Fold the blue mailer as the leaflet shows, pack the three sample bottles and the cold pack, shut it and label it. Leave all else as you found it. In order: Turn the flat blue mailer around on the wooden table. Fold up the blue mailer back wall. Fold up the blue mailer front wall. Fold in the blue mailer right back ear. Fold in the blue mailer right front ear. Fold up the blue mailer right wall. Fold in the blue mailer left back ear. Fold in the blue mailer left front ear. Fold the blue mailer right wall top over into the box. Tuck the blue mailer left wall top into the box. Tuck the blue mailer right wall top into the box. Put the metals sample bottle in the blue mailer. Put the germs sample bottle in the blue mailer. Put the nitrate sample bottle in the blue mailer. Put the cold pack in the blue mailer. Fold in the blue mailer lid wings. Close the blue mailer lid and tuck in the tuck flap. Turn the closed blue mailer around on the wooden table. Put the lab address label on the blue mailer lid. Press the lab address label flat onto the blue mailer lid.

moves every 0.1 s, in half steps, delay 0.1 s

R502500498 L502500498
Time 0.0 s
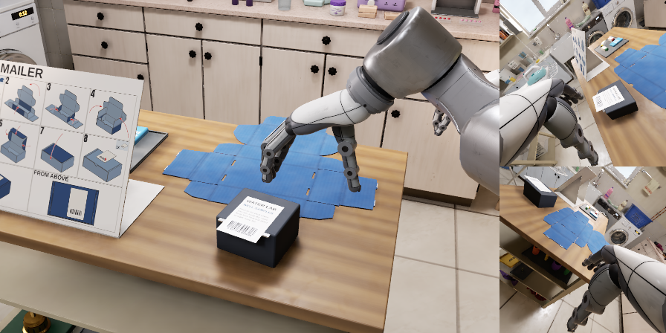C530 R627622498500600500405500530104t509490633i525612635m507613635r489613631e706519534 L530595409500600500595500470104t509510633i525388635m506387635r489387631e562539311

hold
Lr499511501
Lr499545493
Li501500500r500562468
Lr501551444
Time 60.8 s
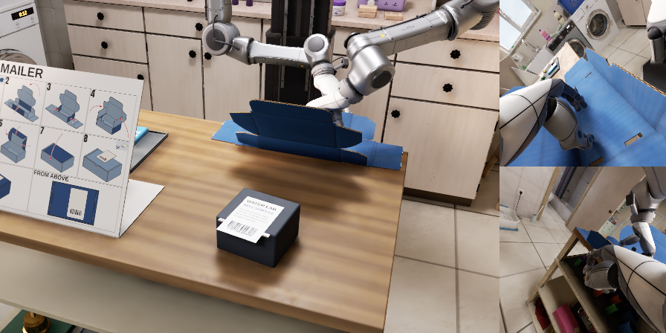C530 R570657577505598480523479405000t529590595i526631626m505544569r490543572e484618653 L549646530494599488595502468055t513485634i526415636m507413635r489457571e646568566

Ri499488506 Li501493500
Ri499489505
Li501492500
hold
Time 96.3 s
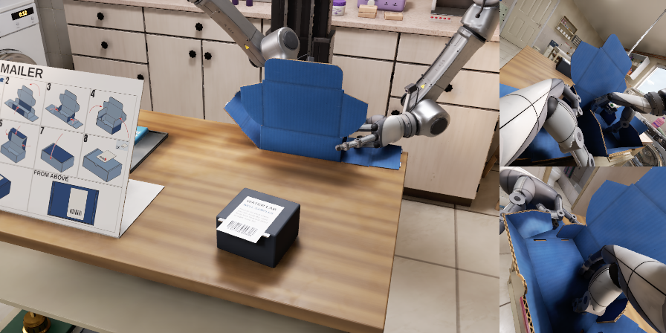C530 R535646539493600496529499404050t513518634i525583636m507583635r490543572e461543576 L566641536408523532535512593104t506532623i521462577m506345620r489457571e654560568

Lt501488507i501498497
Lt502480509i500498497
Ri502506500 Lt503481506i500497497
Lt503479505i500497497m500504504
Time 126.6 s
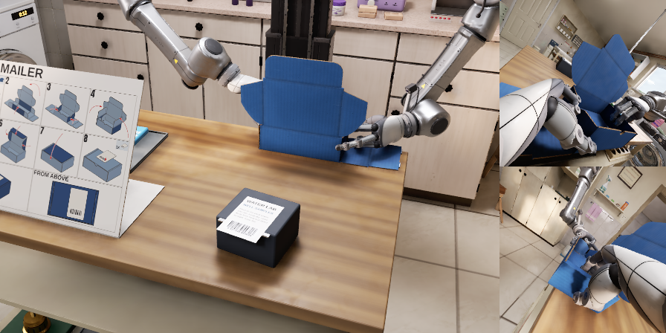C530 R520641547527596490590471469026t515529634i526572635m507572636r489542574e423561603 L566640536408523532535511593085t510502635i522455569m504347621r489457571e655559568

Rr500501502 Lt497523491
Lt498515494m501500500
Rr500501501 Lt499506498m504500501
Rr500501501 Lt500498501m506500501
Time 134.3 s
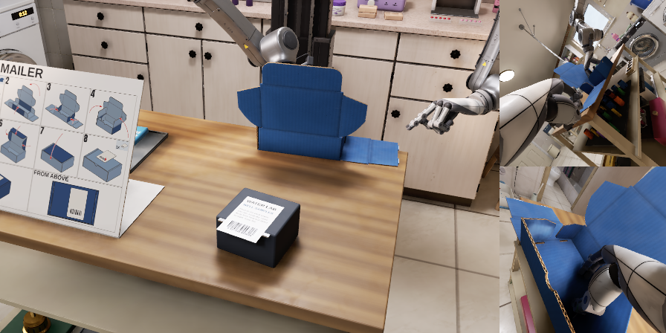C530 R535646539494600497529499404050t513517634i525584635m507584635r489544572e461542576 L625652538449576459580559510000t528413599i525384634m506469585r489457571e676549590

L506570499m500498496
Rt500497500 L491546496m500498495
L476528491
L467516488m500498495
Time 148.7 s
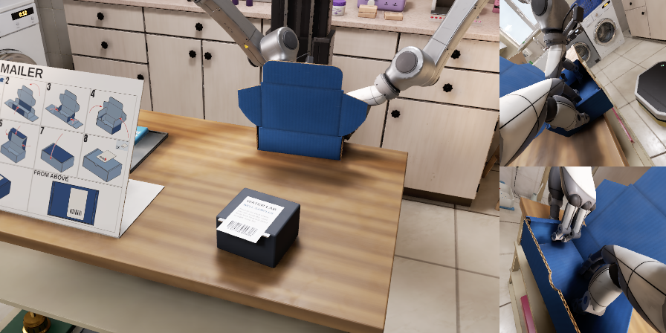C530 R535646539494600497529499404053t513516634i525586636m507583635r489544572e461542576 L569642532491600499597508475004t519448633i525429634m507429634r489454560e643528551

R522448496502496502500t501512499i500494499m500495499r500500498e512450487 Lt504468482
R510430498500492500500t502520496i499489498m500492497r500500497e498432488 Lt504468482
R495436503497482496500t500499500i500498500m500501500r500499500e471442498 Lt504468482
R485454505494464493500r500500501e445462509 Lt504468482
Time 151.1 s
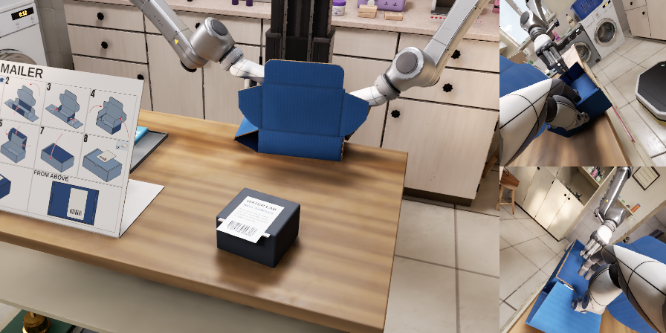C530 R519632544518597486595479477046t513520635i526581635m507582635r489544571e424544595 L568642531491600499597508476003t519447633i525427635m507428634r489454560e643528551

R499456525500512498500t500501499 L500518502t503470483
R498460537499526496500 L501524504t503470483
R495480546499542494500t500499500 L503528504t504469483
R495496554499550494500t500499500 L503530504t504469483
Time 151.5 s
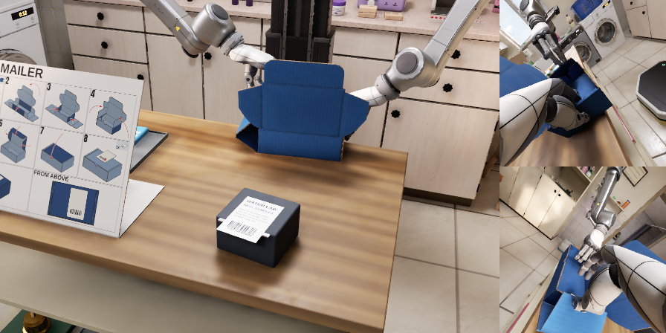C530 R518624551518597482588476458045t514521634i526581635m507582635r489544571e418539598 L568642531490600498596509475003t519447633i525427635m507428634r489454560e644528551

R495498556500550492500 Lt504469483
R495500556500550492500e484542532 Lt504469483
R493500557499550494500e493546526 Lt504469482
R496500538499534496500 Lt504469482
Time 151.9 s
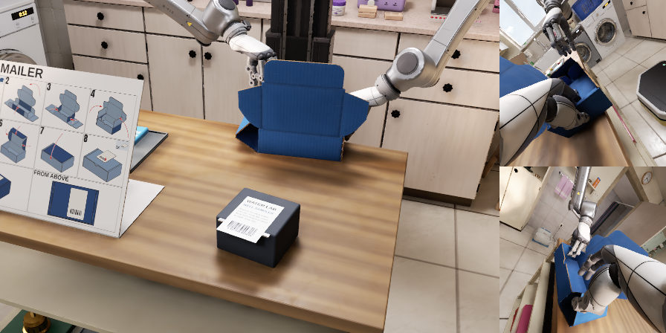C530 R517623564515596476564472429046t514520634i526581635m507582635r489544571e414547605 L568642531490599498596509475003t519447633i525427635m507428634r489454560e644529551

R499502515 Lt504469482
Lt504469483
Lt504469483
Lt504469482
Lt504469482
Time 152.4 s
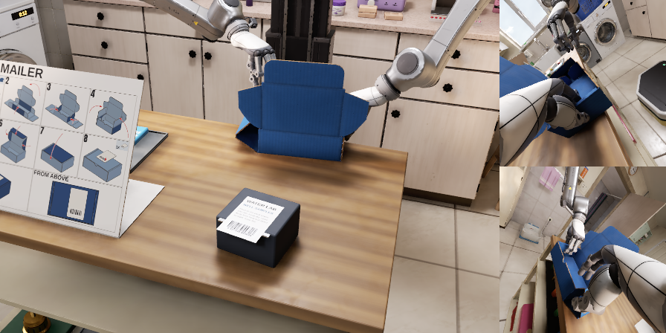C530 R517623566514596475560471425046t514520634i526581635m507582635r489544571e413549606 L568642531490599498596509475003t519447633i525427635m507428634r489454560e644529551

R500504498 Lt504469482
R501504496 Lt504469482
R501504496 Lt504469482
Lt504469482
Lt504469482
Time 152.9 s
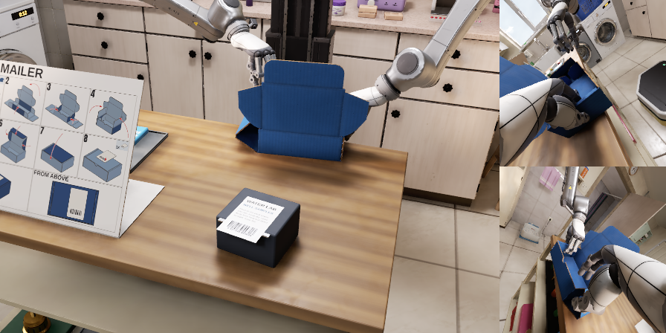C530 R517623565514596475560471425046t514520634i526581635m507582635r489544571e414549606 L568642531490599498596509475003t519447633i525427635m507428634r489454560e644529551

Lt504469482
Rt502512500i499514500m500491501 Lt504469482
Rt503519500i498511501m500489499 Lt504469482
Rt506531492i499516499m499486495 Lt504469482
Rt507534485i500515498m499486494 Lt504469482
Rt507532482i501515498m499487494 Lt504469482
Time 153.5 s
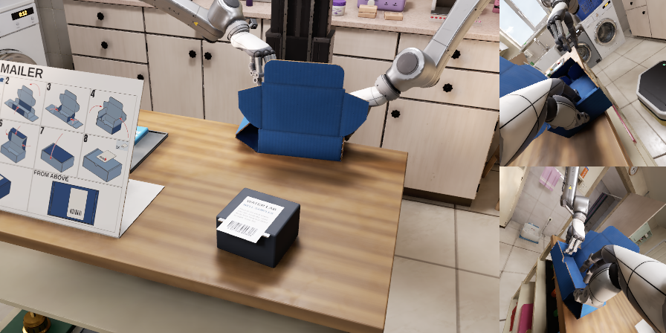C530 R517623565514596475560471425020t518547630i524598635m506568632r489544571e414549606 L568642531490599498596509475003t519447633i525427635m507428634r489454560e644529551

Rt507528478i501515497m499487493 Lt504469482
Rt506522479i501515495m500488492 Lt504469482
Rt505517482i501515495m500488492 Lt504469482
Rt503511489i501514494m500489491 Lt504469482
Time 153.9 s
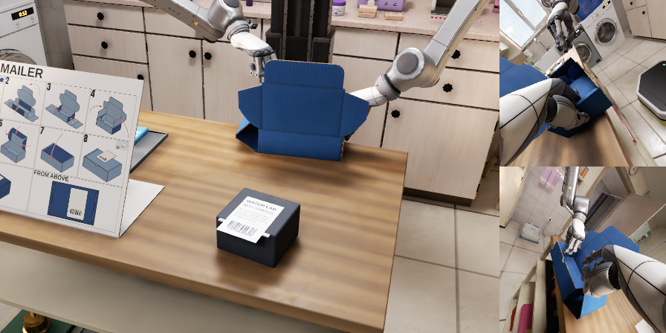C530 R517623565514596475560471425000t527582603i526619631m505551623r489544571e414549606 L568642531490599498596509475003t519447633i525427635m507428634r489454560e644529551

Ri501514493m500490490 Lt504469482
Rt501502497i501512493m500491490 Lt504469482
Ri501510493m501491489 Lt504469482
Ri501508494m500492489 Lt504469482
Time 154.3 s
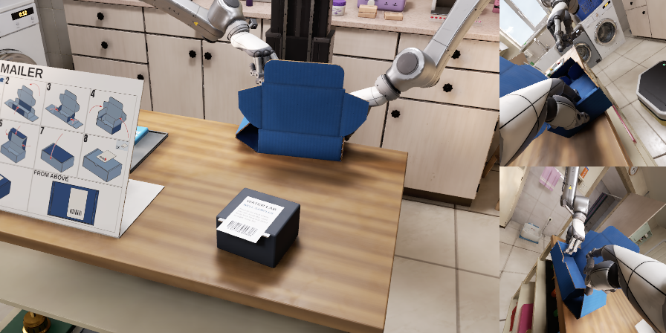C530 R517623565514596475560471425000t529590595i527637622m505537610r489544571e414549606 L568642531490599498596509475003t519447633i525427635m507428634r489454560e644529551

R495502497497498496500t493472527i500467514m500520518 Lt504469482
R482500493494488489500t486436538i498444516m501544529 Lt504469482
R472498492492480483500m501540524 Lt504469482
R467500490490478480500t492456513m501526510 Lt504469483
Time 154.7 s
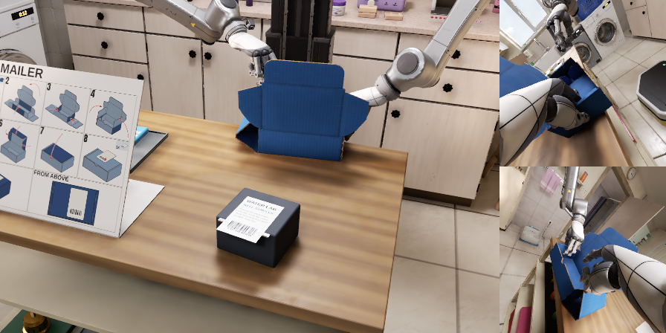C530 R515622564521594473563466430016t519548628i526596635m506565630r489544571e408551614 L568642531490599498596509475003t519447633i525427635m507428634r489454560e644529551

R469500488490476480500t496480503m501514503 Lt504469483
R469502490490474480500t498490501 Lt504469482
R465504489490476482500m500504500 Lt504469482
R461508490490478482500 Lt504469482
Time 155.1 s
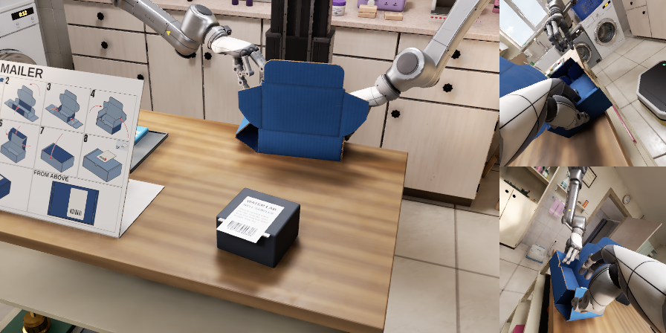C530 R509621562539587471568452445050t513518634i525585635m507584635r489544571e404568637 L568642531490599498596509475003t519447633i525427635m507428634r489454560e644529551

R463506487492478479500t500499500 Lt504469482
R467506487492478479500 Lt504469482
R472508483490478480500 Lt504469482
R477512478490478480500 Lt504469482
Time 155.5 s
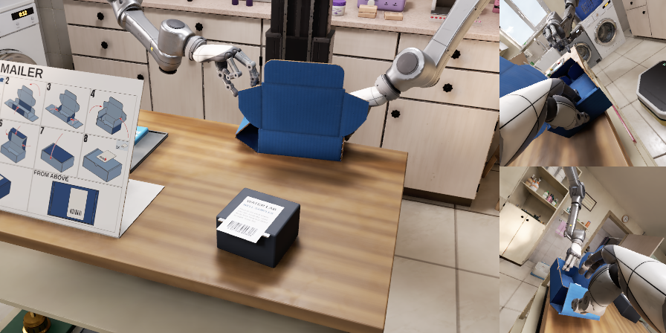C530 R502621559556579474569438461051t513517634i525585635m507585635r489544571e413586651 L568642531490599498596509475003t519447633i525427635m507428634r489454560e644529551

R484520471490478480500 Lt504469482
R492530461490476482500 Lt504469482
R501536455490476482500 Lt504469482
R507540456490478482500 Lt504469482
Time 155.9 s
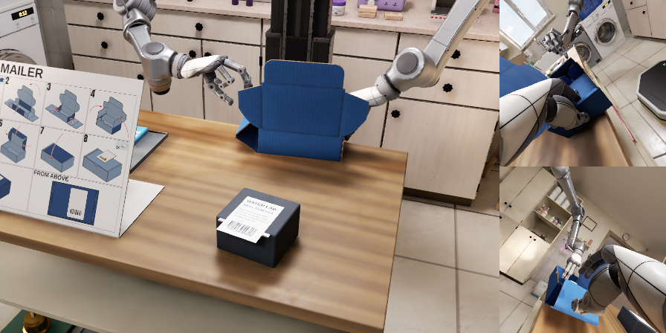C530 R499625553571567479564426479052t513517634i525585635m507585635r489544571e424594642 L568642531490599498596509475003t519447633i525427635m507428634r489454560e644529551

R511542463493482485500 Lt504469482
R519546476 Lt504469482
R523544485500498500500 Lt504469482
R515526493 Lt504469482
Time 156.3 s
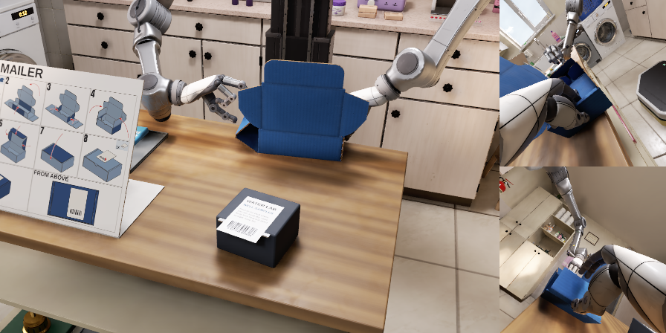C530 R503634547579559484558419489052t513517634i525585635m507585635r489544571e435597631 L568642531490599498596509475003t519447633i525427635m507428634r489454560e644529551

Lt504469482
Lt504469482
Lt504469482
R502502500 Lt504469482
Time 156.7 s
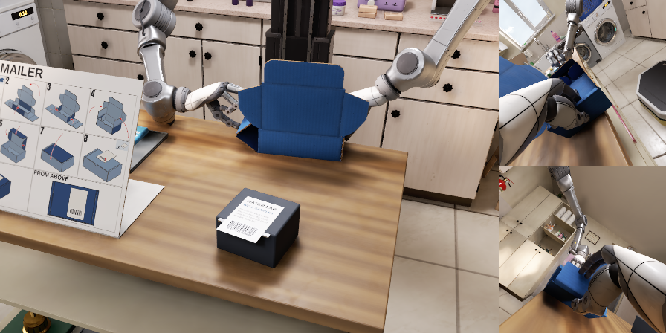C530 R504636546579559484558420489052t513517634i525585635m507585635r489544571e436597630 L568642531490599498596509475003t519447633i525427635m507428634r489454560e644529551

R509502496 Lt504469482
R517500492500498502500 Lt504469482
R519494494 Lt504469482
R520490496501500506500 Lt504469482
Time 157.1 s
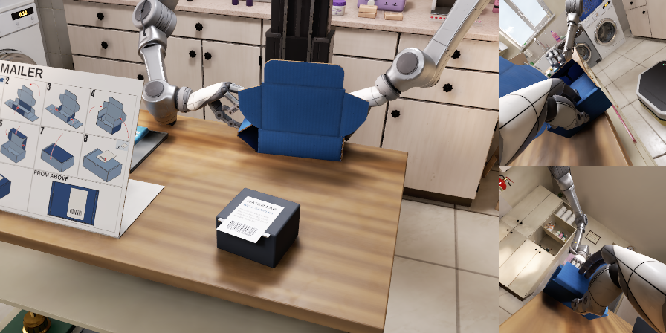C530 R506635545578560485559420489052t513517634i525585635m507585635r489544571e436597629 L568642531490599498596509475003t519447633i525427635m507428634r489454560e644529551

R523492495502500510500 Lt504469482
R525494495503500514500 Lt504469482
R527498494504500518500e493490493 Lt504469482
R527500494502500520500 Lt504469482
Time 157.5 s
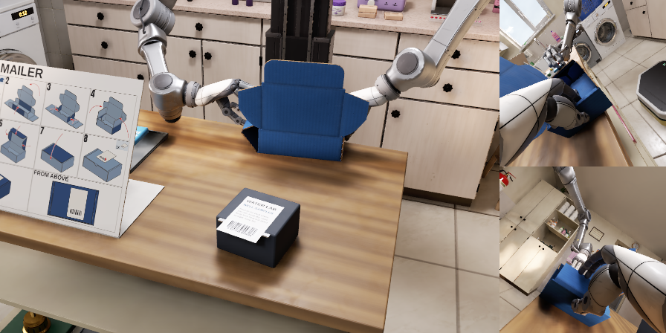C530 R511634544573567486566426488052t513516634i525585635m507585635r489544571e434595628 L568642531490599498596509475003t519447633i525427635m507428634r489454560e644529551

R527502494503500522500t500501500 Lt504469482
R525504495505500523500 Lt504469482
R525508495505500525500 Lt504469482
R525510495505502525500 Lt504469482
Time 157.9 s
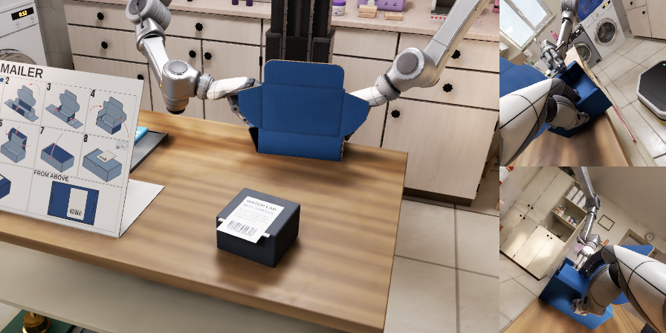C530 R517634543560579488578439485053t513516634i525585635m507585635r489544571e432589622 L568642531490599498596509475003t519447633i525427635m507428634r489454560e644529551

R527508494504500522500t500502500 Lt504469482
R522506496502500518500 Lt504469482
R512504498 Lt504469482
Lt504469482
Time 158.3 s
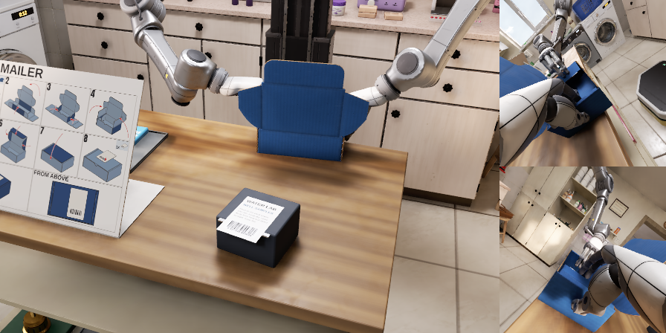C530 R521636542547588490586452484053t513515634i525585635m507585635r489544571e431584617 L568642531490599498596509475003t519447633i525427635m507428634r489454560e644529551

Rt501503499 Lt504469482
Lt504469482
R504506497501500504500t500501500i500498500m500498500 Lt504469482
R505510493499502516500i500495500m500495500 Lt504469482
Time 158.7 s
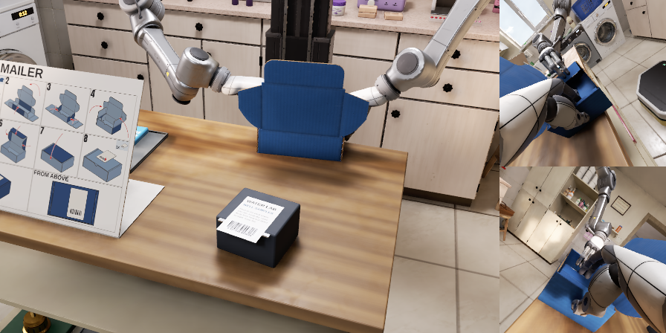C530 R521636542545589490587454483053t513515633i525584635m507585635r489544571e431584616 L568642531490599498596509475003t519447633i525427635m507428634r489454560e644529551

R505512493497504525500t500500501 Lt504469482
R503512495497504523500i500496500m500495500 Lt504469482
R502510500496502521500t500501500i500501500m500495500 Lt504469482
R500510500496502519500 Lt504469482
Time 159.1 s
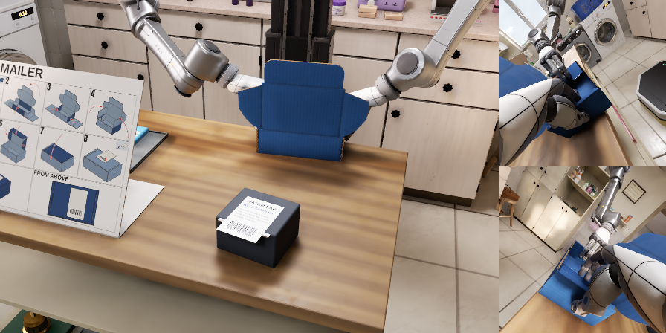C530 R521638541528595487594470482048t513514634i525580635m507578635r489544571e428575609 L568642531490599498596509475003t519447633i525427635m507428634r489454560e644529551

R500510500495502517500t500504500i500499500m500499500 Lt504469482
R500510502495502517500t501519497i499491499m500495498r500500498 Lt504469482
R500510502497502515500t503532493i499484497m500488496r500500497 Lt504469482
R500508500498500511500t503535490i499484496m499484494r500500497 Lt504469482
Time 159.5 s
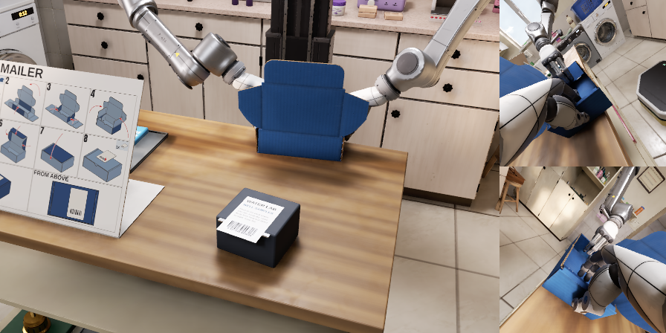C530 R520640541515597483596481481032t514524633i525573634m507571633r489544569e427567603 L568642531490599498596509475003t519447633i525427635m507428634r489454560e644529551

R500506500500500508500t501529491i499489497m499490496r500500497 Lt504469482
R504504501501500506500t502531490i499489498m500490498r500500497 Lt504469482
R509504502t501529490m500492499r500500497 Lt504469482
R506504501499498496500t501529489i499492498m500492498r500501497 Lt504469482
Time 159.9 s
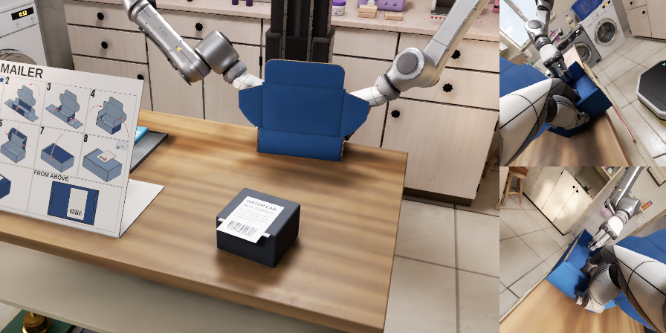C530 R518641541510598483597486481013t516532632i524561632m506561631r489544565e427563601 L568642531490599498596509475003t519447633i525427635m507428634r489454560e644529551

R504504501498498492500t501532488i499491497m499490497r500501497 Lt504469482
R502502502500500490500t501532488r500501497 Lt504469483
R502504502500500488500t500531488 Lt504469483
R500504502497500486500t500531487m500491496r500501498 Lt504469482
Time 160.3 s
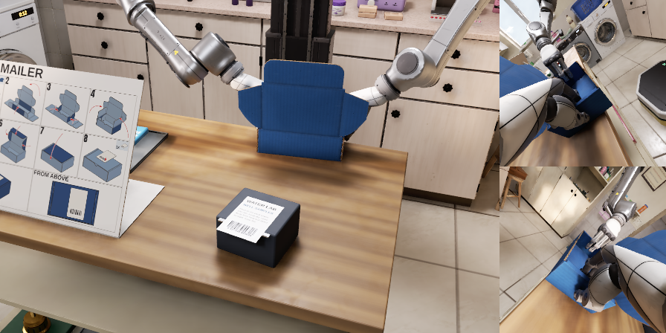C530 R518641542517597482596480481010t516533633i524560632m506559632r489545562e426568606 L568642531490599498596509475003t519447633i525427635m507428634r489454560e644529551

R500504502497500486500t499530488i499493498 Lt504469482
R500504500500500488500t499529488r500501499 Lt504469482
R500504500500500488500t498528488 Lt504469482
R498506502498500488500t498528489i499492497m500490495 Lt504469482
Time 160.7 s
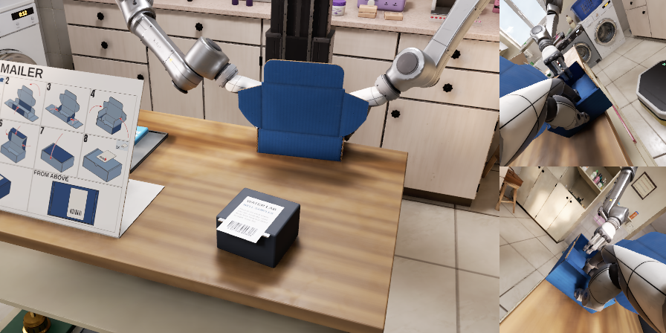C530 R517641542525595480594472482008t516535632i525560633m506560632r489546560e426575612 L568642531490599498596509475003t519447633i525427635m507428634r489454560e644529551

R498506502498500492500t497527489 Lt504469482
R498506500t498530488i498488496m499485494 Lt504469482
Rt497530488m499484493 Lt504469482
Rt497529488i498487495 Lt504469483
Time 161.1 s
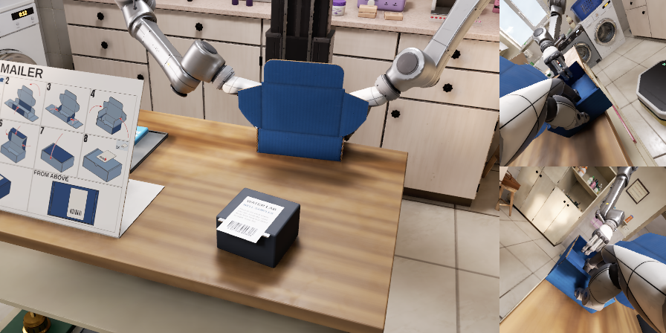C530 R517641542528594480593469482008t516536632i525560634m508560634r489546560e426577614 L568642531490599498596509475003t519447633i525427635m507428634r489453560e644529551

Rt497530488 Lt504469483
Rt496529487 Lt504469482
Rt496529488i497489496 Lt504469482
Rt496529488 Lt504469482
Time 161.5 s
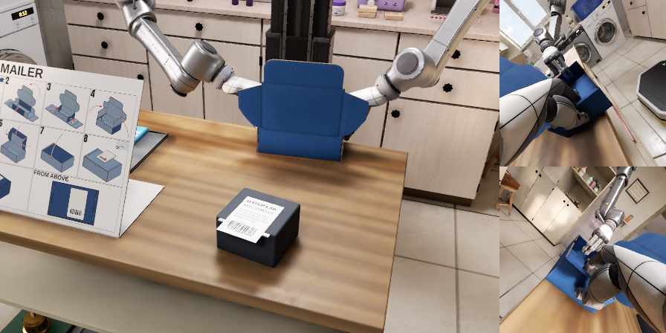C530 R517641542528594480593469482005t517537632i525558634m510558633r489546560e426577614 L568642531490599498596509475003t519447633i525427635m507428634r489454560e644529551

Rt496529488 Lt504469482
R500506500506498499500t496529488 Lt504469482
R500508498516496497500t495529487 Lt504469482
R501508494526494497500t495528487 Lt504469482
R501508494530492496500t495528487 Lt504469482
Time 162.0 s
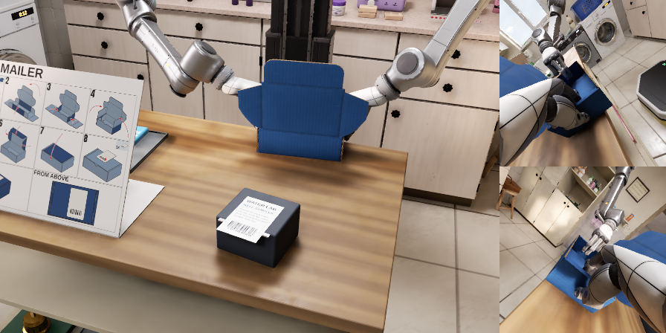C530 R517641542529595488593469481004t517538632i525558634m510558633r489546560e428576611 L568642531490599498596509475003t519447633i525427635m507428634r489454560e644529551

R502508491530492496500t494527488 Lt504469483
R502508491530492498500t494527488i498490495m496486492 Lt504469482
R503510493526492497500t494527488 Lt504469482
R503516495t494527488 Lt504469482
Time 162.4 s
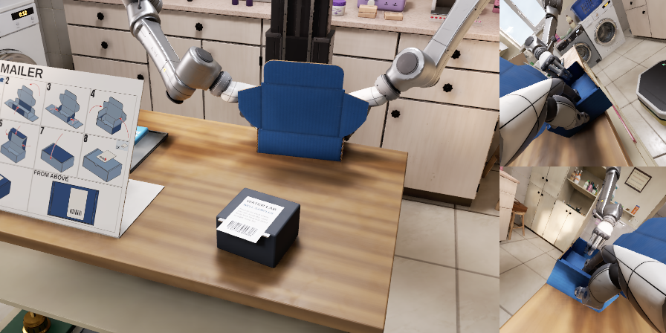C530 R517641541531595510594472481004t517538632i525558634m510558633r489547559e435575604 L568642531490599498596509475003t519447633i525427635m507428634r489454560e643529551

R502522498t494528488i498491496 Lt504469483
R500528498t503531486i498488494m496489494 Lt504469483
R502530498t503530487 Lt504469482
R502530498t503530487 Lt504469482
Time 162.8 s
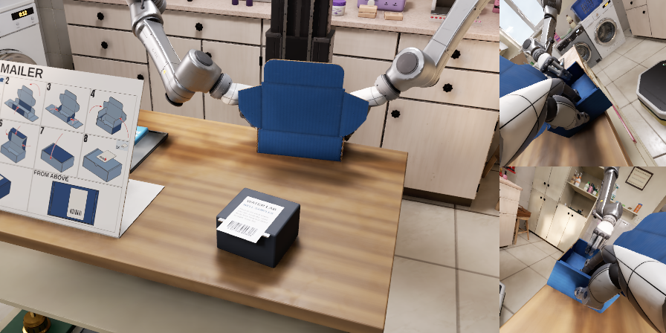C530 R517641541531594511594471482004t517538632i526558634m508558633r489547559e435575604 L568642531490599498597509475003t519447633i525427635m507428634r489454560e643529551

Rt503530487m498488493 Lt504469482
Rt503530487 Lt504469482
Rt503530487 Lt504469482
Rt503530487 Lt504469482
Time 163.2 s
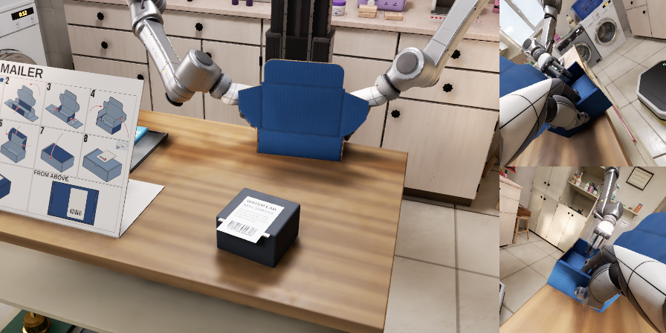C530 R517641541531595510594472482004t517538632i526558634m505557633r489547559e435575604 L568642531490600498597509475003t519447633i525427635m507428634r489454560e643529551

Rt503530487 Lt504469482
R502524498t503530487 L503526504t504469482
R502512500t503530487 L503516504t504469482
R498504498510502498500t503529487 L496508501504500497500t504469482
R485504495508504498500t503529487 L481508496502502498500t504470482
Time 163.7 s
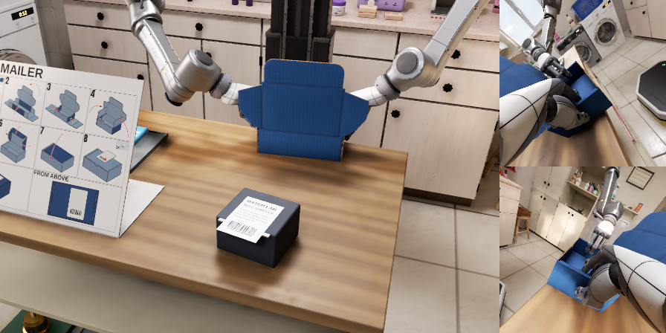C530 R516641541530595512594472482004t517538632i526558634m505558633r489547560e434574603 L568642531491600499597509475003t519447633i525427635m507428634r489454560e643528551

R469504496505504497500t503529487 L465508489502504498500t504469482
R454506497505506497500t503530487 L452508485502504498500t504469483
R446506497505508497500t503529487 L443508483502506498500t504470483
R444506495505508497500t503529487 L439508482502508500500t504470482
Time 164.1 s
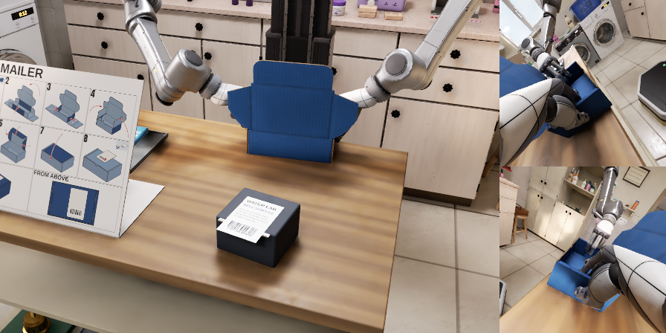C530 R508641539531595511593472478004t517538632i526559634m505558633r489547560e430573606 L559642528491600500596508472003t519447633i525427635m507428634r489454560e635528546

R444506495505508497500t503529487m501487493 L439510480500508500500t504470482
R446506495504508497500t503529487 L441508482500506500500t504470482
R450508496504508497500t503529487 L445510483500506498500t504469483
R458506496504506497500t503529487 L452510485t504470483
